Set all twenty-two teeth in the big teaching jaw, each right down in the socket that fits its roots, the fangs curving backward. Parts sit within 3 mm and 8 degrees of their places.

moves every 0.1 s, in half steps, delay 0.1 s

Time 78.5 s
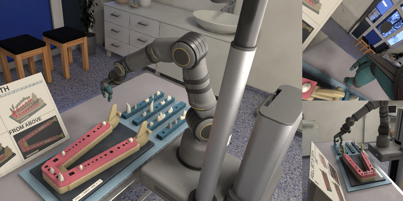C533 R464662504499600498442501582014t513521604i513558605m505537562e532576437

R606516633502590498500
R609520631504590498500
R613524626504590498500
R616530622502588498500
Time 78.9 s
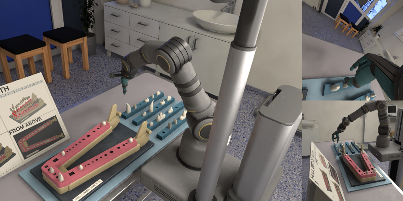C533 R482664525499600499490501600014t513521604i513558605m505537562e521581437

R618536618502586498500
R619544611500584498500
R616556602500578498500
R607564589500570498500
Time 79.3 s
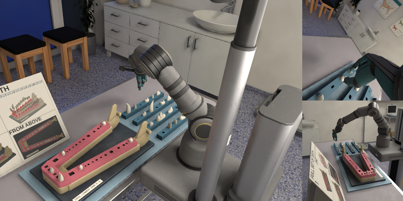C533 R501670544499600499538501592014t513521604i513558605m505537562e509591446

R582568563502550498500
R553564540502532500500
R526544519502516500500
hold
